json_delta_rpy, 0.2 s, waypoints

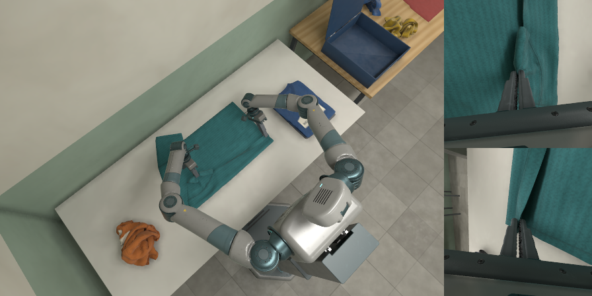R 530 -301 836, -66 -1 -75, 75 1 -66, 5. L 609 184 858, -40 -1 -92, -92 -2 40, 4. Base. Camera 192 337 2425, 26 -22 -94, -66 -75 -1

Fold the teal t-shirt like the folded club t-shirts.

{"right": {"position": {"x": 3.6, "y": 0.4, "z": -10.6}, "rotation": {"roll": -0.4, "pitch": 2.6, "yaw": 0.0}, "grip": 0.05}, "left": {"position": {"x": 11.0, "y": -0.1, "z": -22.2}, "rotation": {"roll": 0.1, "pitch": 1.2, "yaw": 0.0}, "grip": 0.05}}
